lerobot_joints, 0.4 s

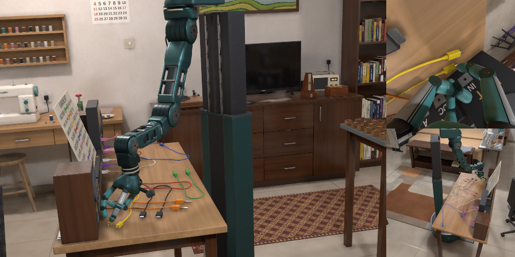R joints -29 21 66 2 -92 23, 519 209 25, 57 6 -82, 81 8 58, 37, tips 0 29 106, 22 13 153, -22 13 152. Torso joints 767. Base. Camera 1009 1493 628, -53 -82 -23, -83 55 -5
{"j1.pos": -29.1, "j2.pos": 21.4, "j3.pos": 65.7, "j4.pos": 1.8, "j5.pos": -91.5, "j6.pos": 23.2, "grip.pos": 25, "thumb_x.pos": 0.0, "thumb_y.pos": 29.1, "thumb_z.pos": 106.4, "index_x.pos": 22.1, "index_y.pos": 12.8, "index_z.pos": 152.6, "middle_x.pos": -22.1, "middle_y.pos": 12.8, "middle_z.pos": 152.1, "t1.pos": 767.1, "forward.pos": 0.0, "left.pos": 0.0, "turn_left.pos": 0.0}

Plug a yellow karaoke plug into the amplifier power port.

{"j1.pos": -29.3, "j2.pos": 22.4, "j3.pos": 61.1, "j4.pos": 2.1, "j5.pos": -88.2, "j6.pos": 25.4, "grip.pos": 25, "thumb_x.pos": 0.0, "thumb_y.pos": 29.5, "thumb_z.pos": 106.0, "index_x.pos": 22.3, "index_y.pos": 12.7, "index_z.pos": 152.6, "middle_x.pos": -22.3, "middle_y.pos": 12.7, "middle_z.pos": 152.0, "t1.pos": 767.1, "forward.pos": -0.1, "left.pos": -0.1, "turn_left.pos": 0.0}
